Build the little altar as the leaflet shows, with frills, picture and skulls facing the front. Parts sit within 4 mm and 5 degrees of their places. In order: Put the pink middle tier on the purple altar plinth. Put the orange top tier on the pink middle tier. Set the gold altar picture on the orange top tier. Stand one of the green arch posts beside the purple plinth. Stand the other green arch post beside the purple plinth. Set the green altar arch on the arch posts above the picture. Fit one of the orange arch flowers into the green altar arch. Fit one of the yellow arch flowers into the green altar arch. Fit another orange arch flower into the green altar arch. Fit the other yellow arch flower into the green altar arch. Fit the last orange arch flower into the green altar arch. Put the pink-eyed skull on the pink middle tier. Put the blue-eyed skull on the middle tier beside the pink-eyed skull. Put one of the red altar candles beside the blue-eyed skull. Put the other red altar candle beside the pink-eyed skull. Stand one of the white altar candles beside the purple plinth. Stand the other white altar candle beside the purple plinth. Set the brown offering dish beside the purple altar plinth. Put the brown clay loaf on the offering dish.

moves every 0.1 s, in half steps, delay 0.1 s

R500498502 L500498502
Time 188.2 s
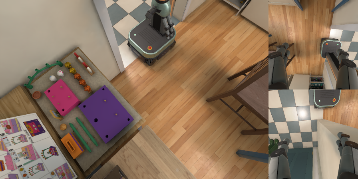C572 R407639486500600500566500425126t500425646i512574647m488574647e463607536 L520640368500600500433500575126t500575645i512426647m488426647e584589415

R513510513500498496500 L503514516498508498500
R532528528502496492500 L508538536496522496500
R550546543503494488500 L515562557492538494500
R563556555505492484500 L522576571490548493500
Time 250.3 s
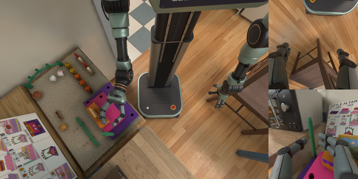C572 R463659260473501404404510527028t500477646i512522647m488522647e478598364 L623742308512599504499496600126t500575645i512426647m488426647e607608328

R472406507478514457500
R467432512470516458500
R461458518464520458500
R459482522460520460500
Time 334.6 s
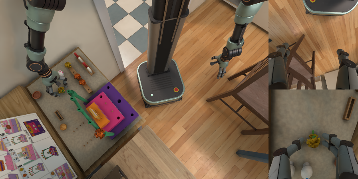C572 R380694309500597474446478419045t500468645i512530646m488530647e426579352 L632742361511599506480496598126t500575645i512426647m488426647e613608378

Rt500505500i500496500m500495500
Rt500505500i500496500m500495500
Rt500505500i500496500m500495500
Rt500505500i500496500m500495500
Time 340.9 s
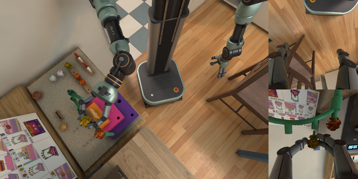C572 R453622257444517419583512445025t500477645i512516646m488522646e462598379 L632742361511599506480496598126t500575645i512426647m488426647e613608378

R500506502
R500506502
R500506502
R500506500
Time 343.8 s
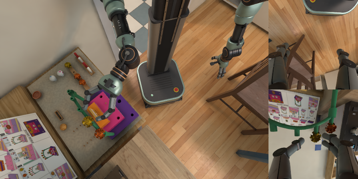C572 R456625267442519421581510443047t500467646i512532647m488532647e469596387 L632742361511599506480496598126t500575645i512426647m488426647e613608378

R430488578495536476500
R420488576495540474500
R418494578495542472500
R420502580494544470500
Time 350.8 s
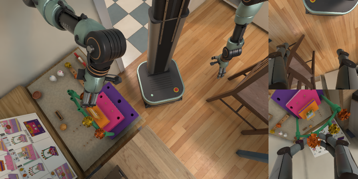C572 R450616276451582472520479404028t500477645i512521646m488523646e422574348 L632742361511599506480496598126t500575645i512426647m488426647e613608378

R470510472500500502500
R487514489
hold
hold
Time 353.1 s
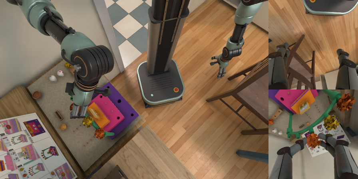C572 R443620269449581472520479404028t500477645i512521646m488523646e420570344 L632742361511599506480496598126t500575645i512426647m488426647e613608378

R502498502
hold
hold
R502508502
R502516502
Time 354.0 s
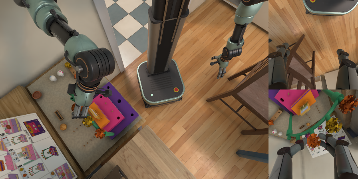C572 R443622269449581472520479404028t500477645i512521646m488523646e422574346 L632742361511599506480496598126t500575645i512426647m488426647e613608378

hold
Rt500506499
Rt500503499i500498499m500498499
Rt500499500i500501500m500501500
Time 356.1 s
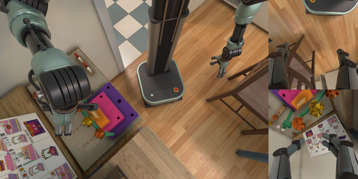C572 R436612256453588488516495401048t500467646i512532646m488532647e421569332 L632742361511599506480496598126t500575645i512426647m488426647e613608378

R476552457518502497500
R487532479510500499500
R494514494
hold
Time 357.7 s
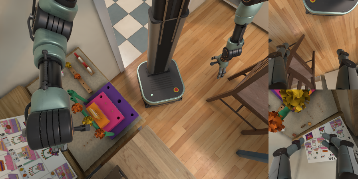C572 R431622248456590499514506401048t500467646i512532646m488532647e435583324 L632742361511599506480496598126t500575645i512426647m488426647e613608378

B511499470
B515499459
B519499450
B522498441
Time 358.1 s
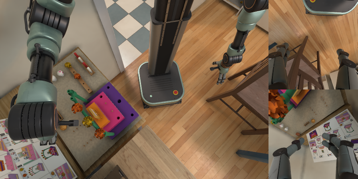C572 R420621255456590503505506400048t500467646i512532646m488532647e432583328 L630742348512599505489497599126t500575645i512426647m488426647e613608368

B525498433
B527497425
B529497420
B531497417
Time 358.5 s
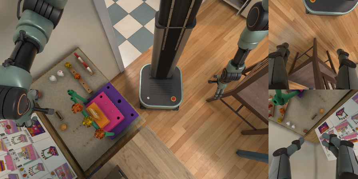C572 R399622270457590511486506401048t500467646i512532646m488532647e425583340 L624742321512599503509496600126t500575645i512426647m488426647e611608346

B531497416
B530497417
B530496418
B529497421
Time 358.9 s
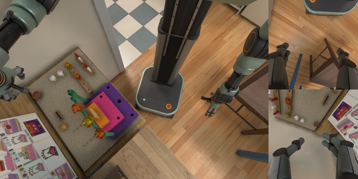C572 R378622294461590521463506407048t500467646i512532646m488532647e420582356 L609742291513599500532496595126t500575645i512426647m488426647e602608318

B526497428
B524498434
B522498441
B518499451
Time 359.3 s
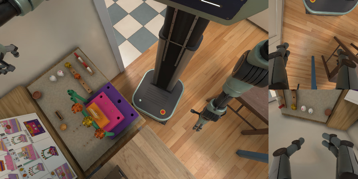C572 R365622319467590528445506417048t500467646i512532646m488532647e419582372 L590742269513599497551496586126t500575645i512426647m488426647e589608296

B514499461
B510499471
B506500483
hold
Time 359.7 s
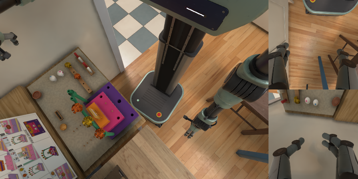C572 R361622332470590532436506423048t500467646i512532646m488532647e420582380 L579742259512599496559496580126t500575645i512426647m488426647e579608285

hold
hold
R504498500
hold
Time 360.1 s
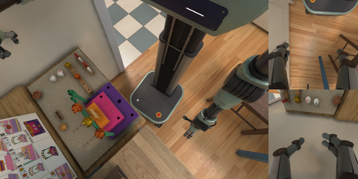C572 R361622333470590532436506423048t500467646i512532646m488532647e420582381 L579742259512599496560496580126t500575645i512426647m488426647e578608284

hold
hold
hold
hold
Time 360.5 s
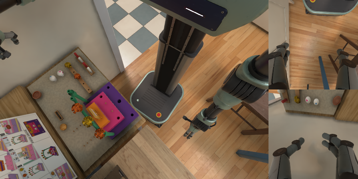C572 R361622333470590532436506423048t500467646i512532646m488532647e420583381 L579742258512599496560496580126t500575645i512426647m488426647e578608284

R516528507502514502500
R531560514504530504500
R543586522504542506500
R547596524504548508500
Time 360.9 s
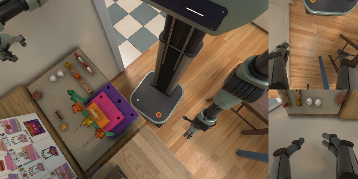C572 R365630335473589538426506433048t500467646i512532646m488532647e423586379 L579742259512599496560496580126t500575645i512426647m488426647e578608284

R549602525506550508500
R549602525506550506500
R550604527506552506500
R549602525504552508500
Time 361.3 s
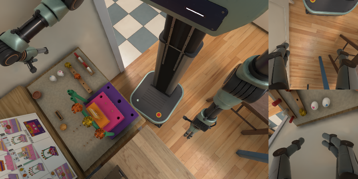C572 R375651340485586549407505463048t500467646i512532646m488532647e434596373 L579742258512599496560496580126t500575645i512426647m488426647e578608284

R549602525504550508500
R545600526504548508500
R537590520504538504500
R523570513502522502500
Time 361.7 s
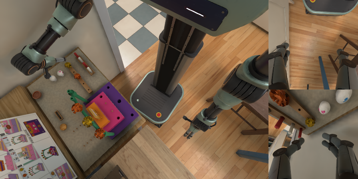C572 R384672345499583555400501498048t500467646i512532646m488532647e439600366 L579742258512599496560496580126t500575645i512426647m488426647e578608284

R512540507500510502500
R504512502
hold
hold
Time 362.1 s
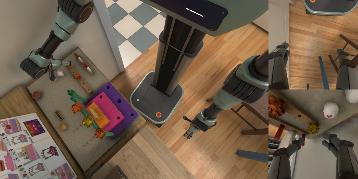C572 R386680346503583556400500505048t500467646i512532646m488532647e440601362 L579742258512599496560496580126t500575645i512426647m488426647e578608284

R500516502
R500534500500498500500
R502542500
R502540500
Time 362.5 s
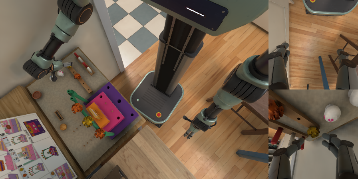C572 R386684346503583556400500504048t500467646i512532646m488532647e440600360 L579742259512599496560496580126t500575645i512426647m488426647e578608284

R502532502
R500522500
R502510500
R502502500
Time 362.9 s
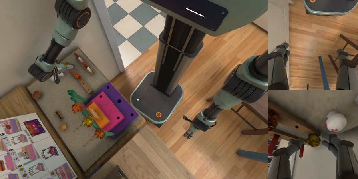C572 R386691346502583556400500504048t500467646i512532646m488532647e439600354 L579742258512599496560496580126t500575645i512426647m488426647e578608284

hold
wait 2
Rt500505500i500496500m500496500
Ri500495500m500495500
Rt500505500m500495500
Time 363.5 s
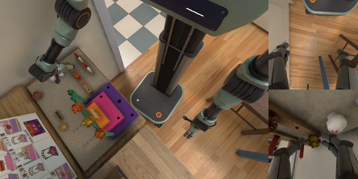C572 R386691346502583556400500504044t500469646i512530646m488530647e439600354 L579742258512599496560496580126t500575645i512426647m488426647e578608284

Rt500506500i500495500m500495500
Rt500506500i500495500m500495500
Rt500506500m500495500
Rt500506500i500495500m500495500
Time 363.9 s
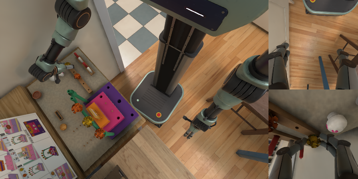C572 R386691346502583556400500504031t500476646i512525646m488524647e439600354 L579742258512599496560496580126t500575645i512426647m488426647e578608284

Rt500506500i500495500m500495500
Rt500500499i500499500m500500499
Rt500504498i500498499m500497499
Rt500508497i500496498m500495498
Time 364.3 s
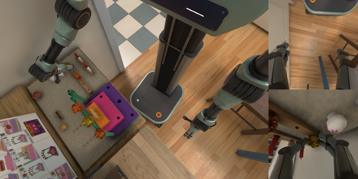C572 R386691346502583556400500504028t500477646i512523647m488523647e439600354 L579742258512599496560496580126t500575645i512426647m488426647e578608284

hold
R502496502
R502486502
R502470500m500494499
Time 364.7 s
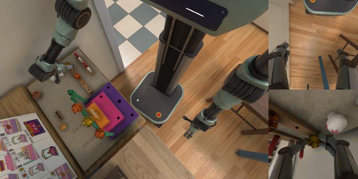C572 R386691346502583556400500504026t500479645i512523646m488522646e439600354 L579742258512599496560496580126t500575645i512426647m488426647e578608284

R504456494498492500500
R511448489498480498500
R521450481498462498500
R528456470498450498500
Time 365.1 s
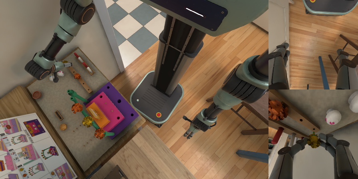C572 R387682344498584555400500495026t500479645i512523646m488522647e442601361 L579742258512599496560496580126t500575645i512426647m488426647e578608284

R532462466498442498500
R530464466500440498500
R530464468500440498500
R530464468498442498500
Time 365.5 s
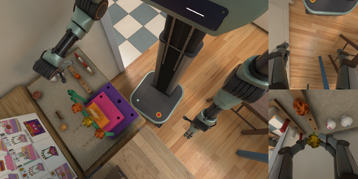C572 R393674337477584548410501456026t500479645i512523646m488522647e453605368 L579742258512599496560496580126t500575645i512426647m488426647e578608284

R530464466498442496500
R528462466498442498500
R528460466498442498500
R528458468498440498500
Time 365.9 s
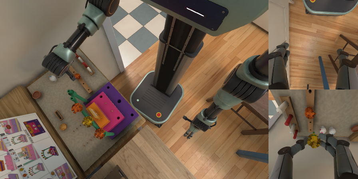C572 R398667330462586534436502423026t500479645i512523646m488522647e464606373 L579742258512599496560496580126t500575645i512426647m488426647e578608284

R526458469498440498500
R526458469498442498500
R526456467498442496500
R526454467498440496500
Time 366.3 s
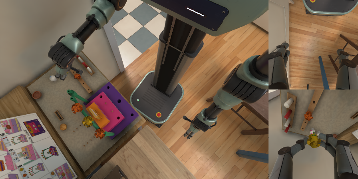C572 R403658322453587514473501404026t500479645i512523646m488522647e473605379 L579742258512599496560496580126t500575645i512426647m488426647e578608284

R524454469498442498500
R524454469498442498500
R524454467496442498500
R524454469496442498500
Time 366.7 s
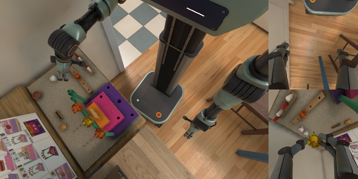C572 R408649315453588493514500401026t500479645i512523646m488522647e476603386 L579742258512599496560496580126t500575645i512426647m488426647e578608284

R522454469498442498500
R522456467498440498500
R522458467498440498500
R522460467496442498500
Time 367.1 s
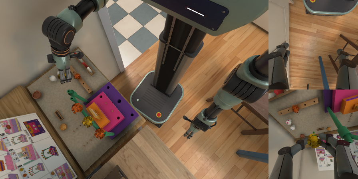C572 R413640307461588473553498415026t500479645i512523646m488522647e471600393 L579742258512599496560496580126t500575645i512426647m488426647e578608284

R522462469496442500500
R522466469496442500500
R522466469496440500500
R520470471496440500500
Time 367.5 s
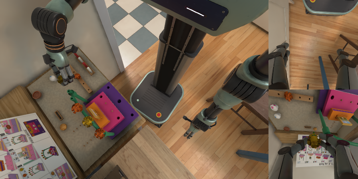C572 R418632300475587458583497444026t500479645i512523646m488522647e458595399 L579742258512599496560496580126t500575645i512426647m488426647e578608284

R518472471496442500500
R518474471494442500500
R518472471494442500500
R520472471496440502500
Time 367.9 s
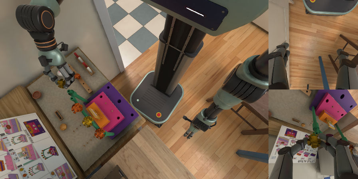C572 R422627294494585448598496483026t500479645i512523646m488522647e444589401 L579742258512599496560496580126t500575645i512426647m488426647e578608284

R520472471496442502500
R520472471494442500500
R520472471496440500500
R520472469496442502500
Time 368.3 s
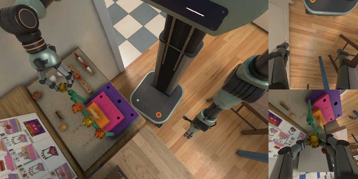C572 R426621288515584448597497524026t500479645i512523646m488522647e437589395 L579742258512599496560496580126t500575645i512426647m488426647e578608284

R520472467496442502500
R520476469496444502500
R519494475496456502500
R513514485498472500500
